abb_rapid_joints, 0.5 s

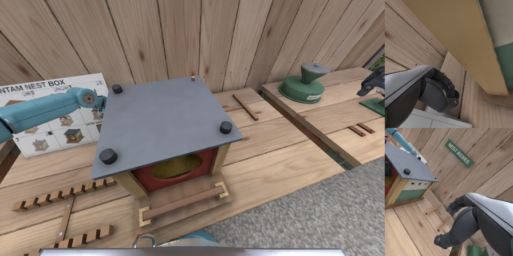R joints 69 113 -40 118 133 -58 -26, 357 -396 369, 21 15 -97, 79 55 26, 65, tips 15 7 124, 23 87 125, 6 87 125. L joints 85 52 -93 74 93 -39 -10, 609 319 71, 1 -1 -100, -87 48 -1, 21, tips 15 -29 124, 24 -64 125, 7 -65 125. Torso joints 328. Base. Head 0 48. Camera 140 0 532, 67 0 -74, 0 -100 0
T_ROB_R: MoveAbsJ [69.5,113.5,-40.5,117.9,132.6,-58.4,-25.9], vmax, fine, tool0;
T_ROB_R: g_MoveTo 64.6;
T_ROB_R: Set_thumb [15.0,7.0,124.2];
T_ROB_R: Set_index [23.5,86.8,125.4];
T_ROB_R: Set_middle [6.4,86.6,124.9];
T_ROB_L: MoveAbsJ [84.8,52.0,-93.4,73.9,92.9,-38.8,-10.0], vmax, fine, tool0;
T_ROB_L: g_MoveTo 20.8;
T_ROB_L: Set_thumb [15.1,-28.7,124.1];
T_ROB_L: Set_index [23.5,-64.2,125.3];
T_ROB_L: Set_middle [6.5,-64.8,125.2];
Set_torso [328.1];
Set_base [0.0,0.0,0.0];
Set_head [0.0,48.0];

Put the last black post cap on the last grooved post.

T_ROB_R: MoveAbsJ [69.5,113.5,-40.1,117.7,132.7,-58.7,-25.8], vmax, fine, tool0;
T_ROB_R: g_MoveTo 64.4;
T_ROB_R: Set_thumb [14.9,6.6,124.2];
T_ROB_R: Set_index [23.4,87.0,125.4];
T_ROB_R: Set_middle [6.5,86.4,124.9];
T_ROB_L: MoveAbsJ [93.9,57.2,-92.2,78.0,96.2,-48.5,-10.8], vmax, fine, tool0;
T_ROB_L: g_MoveTo 6.2;
T_ROB_L: Set_thumb [16.2,-37.5,121.6];
T_ROB_L: Set_index [22.7,-60.7,124.4];
T_ROB_L: Set_middle [6.3,-59.7,123.9];
Set_torso [326.4];
Set_base [0.1,0.0,0.0];
